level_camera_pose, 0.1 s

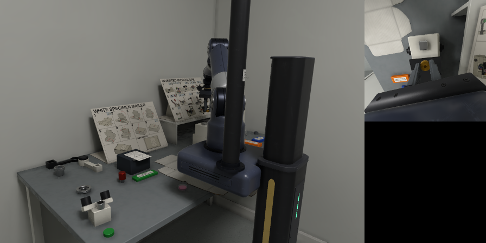R 166 275 1544, 0 100 -1, -84 1 54, 23. Base. Camera 1265, 0 22 97, 100 -2 0
R542569636500600499416501554023 B500500500

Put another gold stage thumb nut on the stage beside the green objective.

R547571641500600500412500548017
